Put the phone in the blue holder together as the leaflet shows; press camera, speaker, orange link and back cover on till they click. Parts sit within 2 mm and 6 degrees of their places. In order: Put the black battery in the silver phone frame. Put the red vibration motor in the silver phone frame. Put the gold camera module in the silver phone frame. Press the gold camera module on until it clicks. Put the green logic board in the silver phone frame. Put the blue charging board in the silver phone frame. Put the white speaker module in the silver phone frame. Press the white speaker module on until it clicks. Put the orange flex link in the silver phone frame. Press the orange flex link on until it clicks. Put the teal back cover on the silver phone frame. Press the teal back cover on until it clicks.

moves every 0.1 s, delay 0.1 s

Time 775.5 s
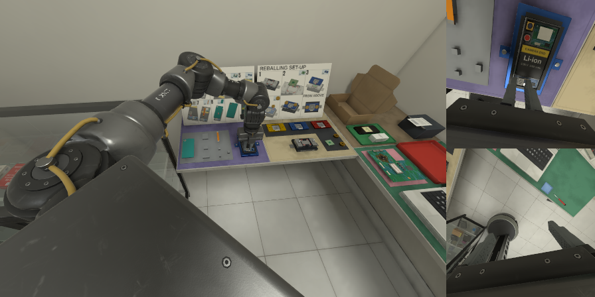C551 R648543247500600500579500439110e614478194 L531654376500600500600500509012e478556366 E537551

hold
hold
L500501500
L500503500
L500506499
L500508500
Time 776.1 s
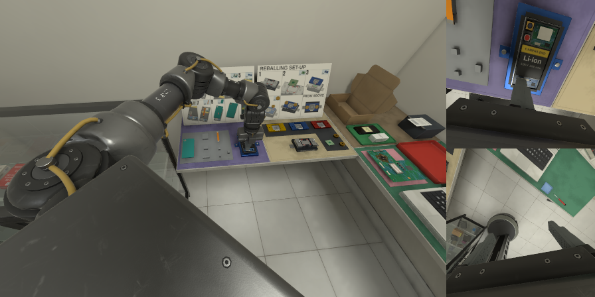C551 R648543247500600500579500439110e614478194 L531654376500600500600500509000e478556366 E537551

L500508500
L500510500
L500511500
hold
hold
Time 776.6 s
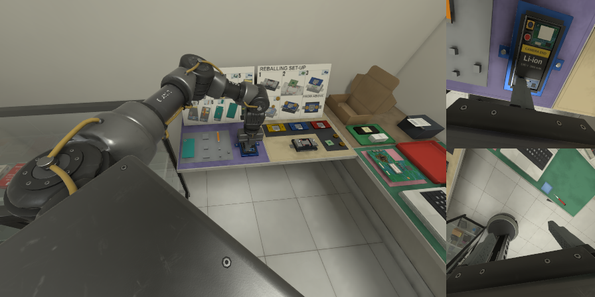C550 R648543247500600500579500439110e615478195 L531655377500600500600500509000e479557367 E537551

L499501500e499495500
L498492501499500500520
L490488505
L479487509
L466490514
L457493519
